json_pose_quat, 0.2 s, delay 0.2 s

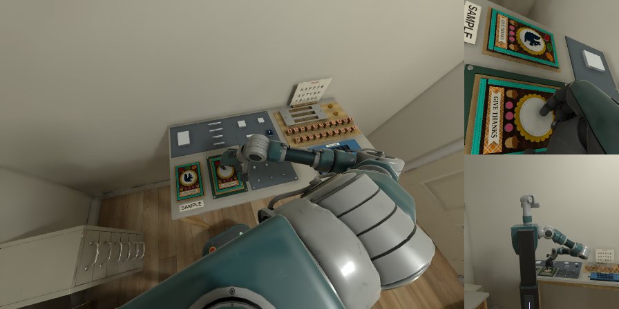R 360 -159 32, -6 -6 -100, 71 70 -8, 32, tips 15 14 124, 15 79 125, 6 44 74, -10 40 66, -22 39 60. Base. Head -28 60. Camera 110 -35 666, 44 -23 -87, -46 -89 0
{"arm": {"position": [0.360, -0.159, 0.032], "rotation": [0.015, -0.383, -0.923, 0.039], "gripper": 0.032, "thumb": [0.015, 0.014, 0.124], "index": [0.015, 0.079, 0.125], "middle": [0.006, 0.044, 0.074], "ring": [-0.010, 0.040, 0.066], "little": [-0.022, 0.039, 0.060]}, "base": [0.000, 0.000, 0.000], "head": [-0.482, 1.055]}

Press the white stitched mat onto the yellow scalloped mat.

{"arm": {"position": [0.355, -0.163, 0.022], "rotation": [0.019, -0.383, -0.922, 0.050], "middle": [0.006, 0.043, 0.074], "ring": [-0.010, 0.040, 0.065], "little": [-0.021, 0.039, 0.060]}}
